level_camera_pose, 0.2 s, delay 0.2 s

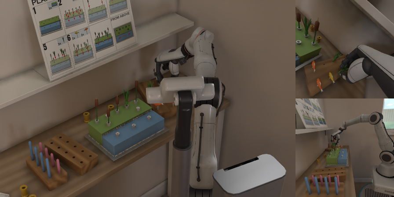R 76 1196 1795, -6 100 3, -83 -6 55, 8, tips 21 50 176, 34 79 178, 9 81 178, -14 57 88, -30 57 80. Base. Camera 1292, 0 58 81, 100 0 0
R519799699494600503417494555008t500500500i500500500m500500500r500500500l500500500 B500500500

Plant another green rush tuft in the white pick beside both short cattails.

R519794699494600503417494555000t501508498i499495499m500496498r500501495l500501496
